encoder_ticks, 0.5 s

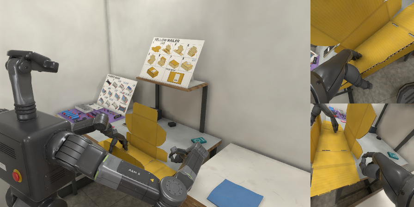R joints 39 60 -35 79 108 -61 -38, 501 -345 29, -5 34 -94, 77 61 18, 0, tips 33 78 95, 29 110 121, 6 40 64, -10 38 59, -22 38 54. L joints 53 16 -60 104 29 -93 51, 461 -1 23, -10 3 -99, -97 23 11, 96, tips 15 8 123, 21 -104 125, 4 -106 125, -13 -107 122, -28 -104 103. Torso joints 293. Base. Camera -376 -771 720, 80 50 -34, 53 -85 0
2492,2734,1646,2952,3274,1359,1614,0,33,78,95,29,110,121,6,40,64,-10,38,59,-22,38,54,2646,2232,1366,3231,2377,984,2631,96,15,8,123,21,-104,125,4,-106,125,-13,-107,122,-28,-104,103,293,0,0,2048

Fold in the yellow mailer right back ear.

2450,2730,1639,3022,3228,1422,1659,0,33,78,95,28,109,121,6,40,64,-10,37,59,-22,38,54,2641,2226,1365,3206,2401,977,2623,84,16,8,123,21,-106,124,4,-94,129,-13,-107,122,-28,-105,102,293,0,0,2048
